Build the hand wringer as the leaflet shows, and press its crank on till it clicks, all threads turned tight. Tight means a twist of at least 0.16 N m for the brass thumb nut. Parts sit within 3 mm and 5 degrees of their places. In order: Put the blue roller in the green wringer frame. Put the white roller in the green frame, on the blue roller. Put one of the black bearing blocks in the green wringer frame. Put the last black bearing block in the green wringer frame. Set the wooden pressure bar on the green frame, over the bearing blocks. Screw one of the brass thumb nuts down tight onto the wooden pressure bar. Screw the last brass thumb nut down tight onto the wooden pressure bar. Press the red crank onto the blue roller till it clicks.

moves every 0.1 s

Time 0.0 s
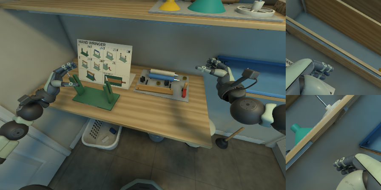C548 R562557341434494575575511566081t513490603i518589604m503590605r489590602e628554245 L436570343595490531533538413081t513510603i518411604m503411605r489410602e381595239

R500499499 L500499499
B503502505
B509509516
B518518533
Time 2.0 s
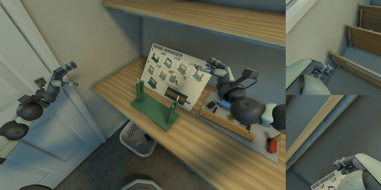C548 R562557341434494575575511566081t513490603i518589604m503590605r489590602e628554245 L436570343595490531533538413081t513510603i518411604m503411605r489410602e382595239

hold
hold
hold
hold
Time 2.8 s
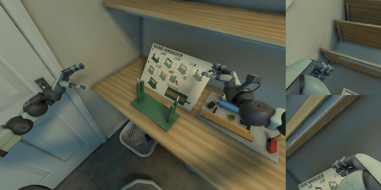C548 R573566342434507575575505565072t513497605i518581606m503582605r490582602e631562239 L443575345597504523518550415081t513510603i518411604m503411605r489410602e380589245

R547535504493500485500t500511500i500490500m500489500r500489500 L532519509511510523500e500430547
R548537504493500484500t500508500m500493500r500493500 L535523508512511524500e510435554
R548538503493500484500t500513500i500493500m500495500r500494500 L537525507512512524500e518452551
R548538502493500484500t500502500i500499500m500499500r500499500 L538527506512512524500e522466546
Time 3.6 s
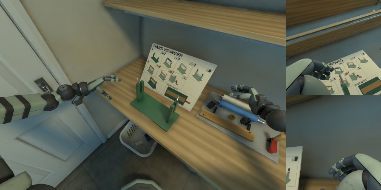C548 R613599344447550569573485567026t514525603i518561605m503566605r490571602e632578224 L471600350578563505452565441081t513510603i518411604m503411605r489410602e393554280

R547537500493500484500i500505500r500499500 L524523501508508517500
R546538500492500484500 L518517500506506513500
R545538500492500484500 L509509500504503507500
R544537500493500484500
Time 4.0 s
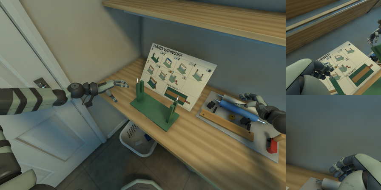C548 R633616344460568562568477570047t513510605i518569605m503569605r490570602e632577226 L477607350567574505438560450081t513510603i518411604m503411605r489410602e401549287

R540535501493500484500 L499499499
R534531502494501486500
R527525502495501488500 L499499499500500500500
R520519502496500491500
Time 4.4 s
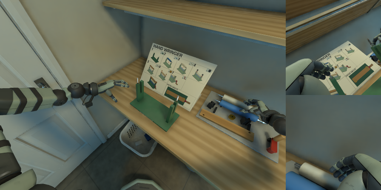C548 R647629344474579556563470572048t513509605i518569605m503569605r490570602e632573234 L477606350567574505438560450081t513510603i518411604m503411605r489410602e401549287

R510509501498500495500
R502502500499500498500
hold
hold
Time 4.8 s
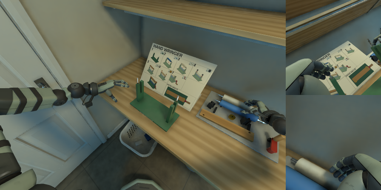C548 R649631345477581554562469572048t513509605i518569605m503569605r490570602e632572237 L477606350567574505438560450081t513510603i518411604m503411605r489410602e401549287

R499499499
hold
L499499499
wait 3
R497507501
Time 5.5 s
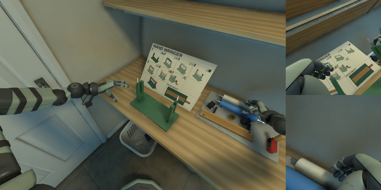C548 R649631345476581554562469572048t513509605i518569605m503569605r490570602e632572237 L477606350567574505438560450081t513510603i518411604m503411605r489410602e401549287

R496516504
R496520506
R496520506 L499500499
R496516505
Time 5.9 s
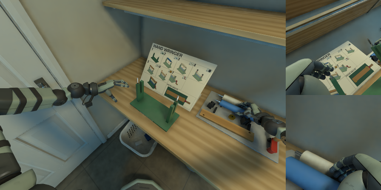C548 R648640347476581554562470573048t513509605i518569605m503569605r490570602e631572244 L477606350567574505438560450081t513510603i518411604m503411605r489410602e401549287

R497511503 L499499498
R498505500
hold
hold
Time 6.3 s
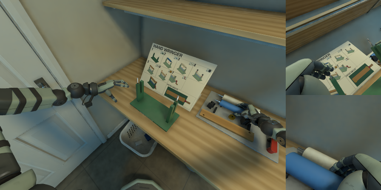C548 R647642348477581554562469572048t513509605i518569605m503569605r490570602e630573247 L477606350567574505438560450081t513510603i518411604m503411605r489410602e401549287

hold
hold
hold
R499498499
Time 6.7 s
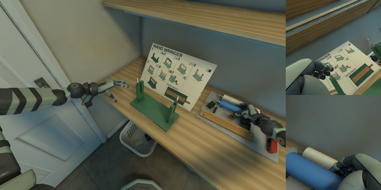C548 R647642348477581554562469572048t513509605i518569605m503569605r490570602e630573247 L477606350567574505438560450081t513510603i518411604m503411605r489410602e401549287

R499497498
hold
hold
hold
R500500500t500503500i500498500m500498500r500498500
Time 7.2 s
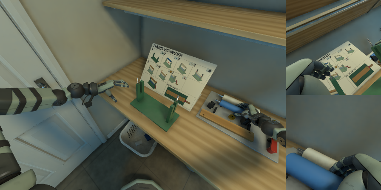C548 R647642348477581554562469572048t513509605i518569605m503569605r490570602e630573246 L477606350567574505438560450081t513510603i518411604m503411605r489410602e401549287

R500501501t500506500i500495500m500495500r500495500
hold
R500499500500500499500t500505500i500495500m500495500r500495500
Rt500504500i500495500m500495500r500495500
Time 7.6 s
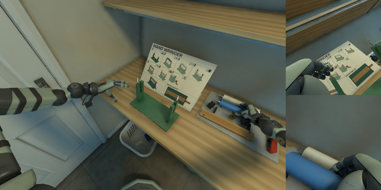C548 R647642348477581554562469572038t513514605i518565605m503565605r490565602e630573247 L477606350567574505438560450081t513510603i518411604m503411605r489410602e401549287

Rt500499500i500495500m500495500r500495500
Rt500501500i500499500m500499500r500495500
Rt501513498i500494499m500498499
Rt502525493i500488497m500495498
R498497499t503533489i499483495m500492497r500495499
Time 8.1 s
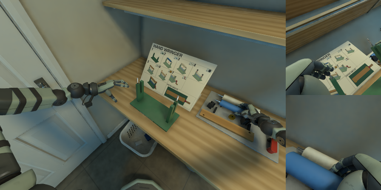C548 R647642348477581554562469572034t513516604i518563605m503562605r490560603e630573247 L477606350567574505438560450081t513510603i518411604m503411605r489410602e401549287

R499487499t502531490
R499474499t502531490i499481495m500489497r500494498
R497459497500500501500m501490497
R492449495499501501500
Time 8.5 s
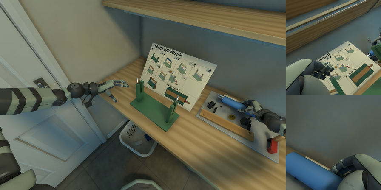C548 R647632348476581554562470572033t513516605i517562605m503561605r489559602e631571242 L477606350567574505438560450081t513510603i518411604m503411605r489410602e400549287

R480444492498501501500t503532489r501496499
R468444489498501501500
R456449487498501501500
R449455486498501501500
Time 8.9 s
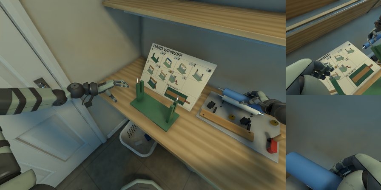C548 R633611344476582552564473572033t513516605i517562605m503561605r490559602e632572231 L477606350567574505438560450081t513510603i518411604m503411605r489410602e401549287

R443462488
R440466490499501501500
R437470493498501501500
R436473496e492459531
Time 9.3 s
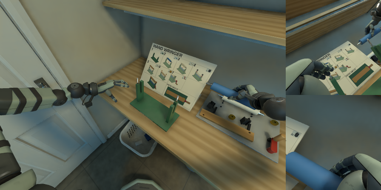C548 R608598341476583550565475572033t513516605i517562605m503561605r490559602e631565234 L477606350567574505438560450081t513510603i518411604m503411605r489410602e401549287

R435477499499500501500
R434480502499500502500
R435481505
R435483508499501501500
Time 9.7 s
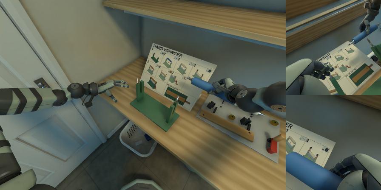C548 R582590342475583549565477572033t513516605i517562605m503561605r490559602e623544251 L477606350567574505438560450081t513510603i518411604m503411605r489410602e401549287

R434486511499501501500t501532489e448454550
R434487513499500502500
R435489516
R437492518
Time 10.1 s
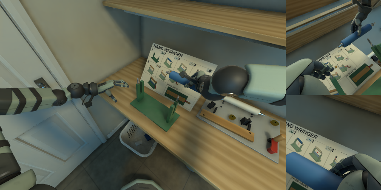C548 R555586349474584548566479572033t513516605i517562605m503561605r490559602e600528269 L477606350567574505438560450081t513510603i518411604m503411605r489410602e401549287

R437496520500500501500e432482532
R438500520e433490527
R444506514
R453512505
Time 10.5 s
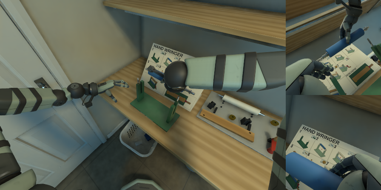C548 R530588357474584548566479572033t513516605i517562605m503561605r490559602e574523281 L478606350567574505438560450081t513510603i518411604m503411605r489410602e402549286

R467515495e463503511
R481514488501500501500e472499503
R493508489e484498499
hold
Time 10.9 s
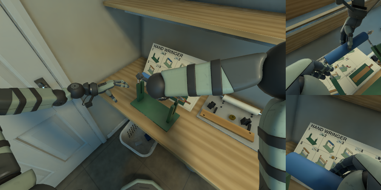C548 R522593354473583549567479572033t513516605i517562605m503561605r490559602e562523283 L478606350567574505438560450081t513510603i518411604m503411605r489410602e402549287

hold
hold
R501498499
hold
hold
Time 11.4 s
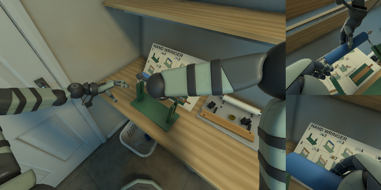C548 R522593354473583549566479572033t513516605i517562605m503561605r490559602e562523283 L478606350567574505438560450081t513510603i518411604m503411605r489410602e401549287

hold
R502499498
hold
hold
hold
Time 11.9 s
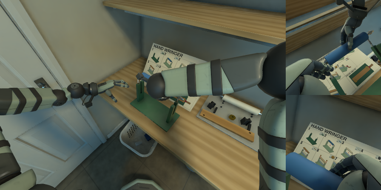C548 R523593354473583549566479572033t512516605i517562605m503561605r490559602e562523283 L478606350567574505438560450081t513510603i518411604m503411605r489410602e401549287

R501506497
R501515497500499500500
R502522498500498501500
R502523499501498501500
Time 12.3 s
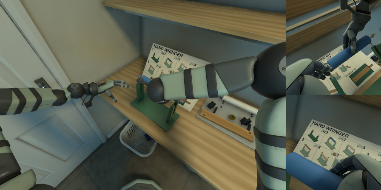C548 R523599354472583548565480573033t512516605i517562605m503561605r490559602e561526285 L478606350567574505438560450081t513510603i518411604m503411605r489410602e402549287

R502521498
R501516498
R501512498
R501510498
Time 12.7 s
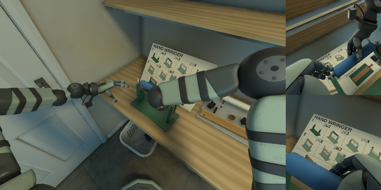C548 R523607354471583549565479573033t512516605i517562605m503561605r490559602e560530288 L478606350567574505438560450081t513510603i518411604m503411605r489410602e401549286

R501506498
hold
hold
hold
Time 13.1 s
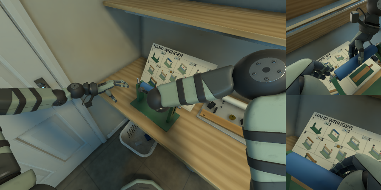C548 R523609354471583549565479573033t512516605i517562605m503561605r490559602e559531289 L478606350567574505438560450081t513510603i518411604m503411605r489410602e401549287

R501507498
R501516498i501483496m500492498r500496499
R501525498
R501528498
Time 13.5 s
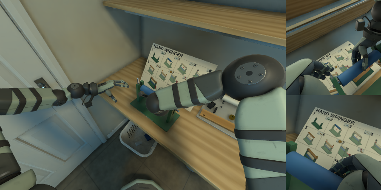C548 R523617354471583549565479573033t512516605i518562605m503562605r489559602e557534292 L478606350567574505438560450081t513510603i518411604m503411605r489410602e402549287

R501527498
R501523498
R501516498
R501510498
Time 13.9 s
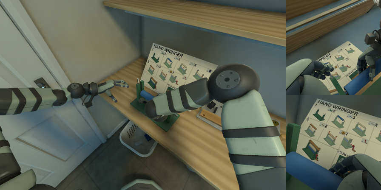C548 R523627354471583549565479573033t512516605i519562605m503562605r489559602e555541295 L478606350567574505438560450081t513510603i518411604m503411605r489410602e402549286

R501504498
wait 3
R501499498t501517496i499491498m500495499r500498500
Rt499500500i500499500m500499500r500499500
Rt500499500i500501500m500501500r500501500
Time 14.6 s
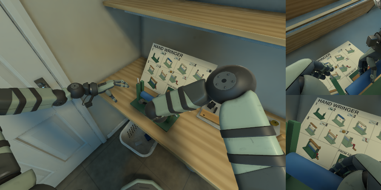C548 R523628354471582549565479573036t512514605i518563605m503562605r489560602e554543296 L478606350567574505438560450081t513510603i518411604m503411605r489410602e401549287

hold
Rt500501500i500501500m500501500r500502500
Rt500500499i500501500m500502500
Rt500496500i500505500m500505500r500505500
Rt500492500i500509500m500508500r500509500
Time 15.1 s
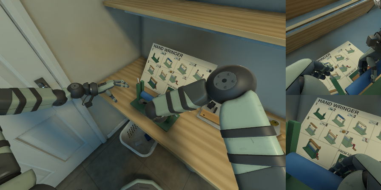C548 R523628354471583549565479573040t513513604i518565605m503565605r489562602e554543296 L478606350567574505438560450081t513510603i518411604m503411605r489410602e402549287

Rt500493500i500507500r500509500
Rt500497500i499503500m500503500
Ri499499500
Rt500501500
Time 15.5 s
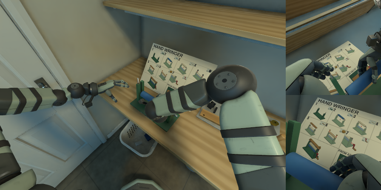C548 R523628354471583549565479573052t512507605i518571605m503571605r489571602e554543296 L478606350567574505438560450081t513510603i518411604m503411605r489410602e402549287

R499493497t500501500
R496482493
R493470489
R494459487501500501500e506475487
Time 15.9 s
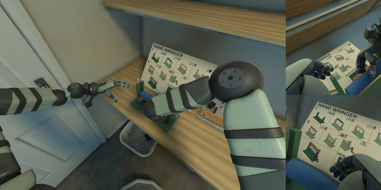C548 R521621352471583549565479573050t512507605i517571605m503571605r489571602e554538293 L478606350567574505438560450081t513510603i518411604m503411605r489410602e402549287

R503453490e517472484
R519451496501501502500e532472480
R536456502502500502500e548476478
R551464507502500502500e561485478
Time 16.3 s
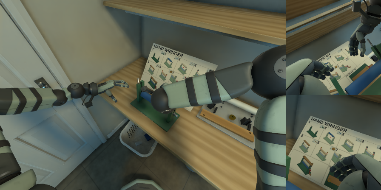C548 R528602350470581550566479573050t512508605i517571605m503571605r489571602e567526286 L478606350567574505438560450081t513510603i518411604m503411605r489410602e402549287

R561474510501500502500
R565483510501500502500
R566491508
R567496507502500501500
